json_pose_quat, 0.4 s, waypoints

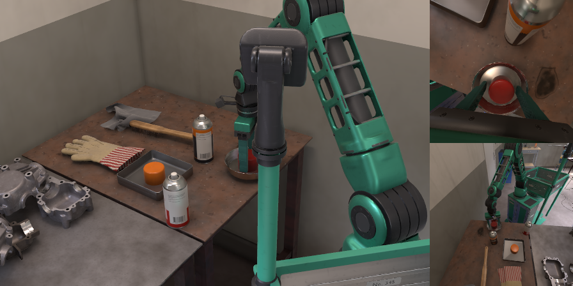R 809 109 38, 0 0 -100, 87 -49 0, 83. Camera -548 414 977, 84 -13 -53, -17 -99 -3
{"arm": {"position": [0.809, 0.109, 0.038], "rotation": [0.000, 0.862, 0.507, 0.000], "gripper": 0.083}}

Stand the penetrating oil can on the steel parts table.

{"arm": {"position": [0.802, 0.118, 0.138], "gripper": 0.098}}
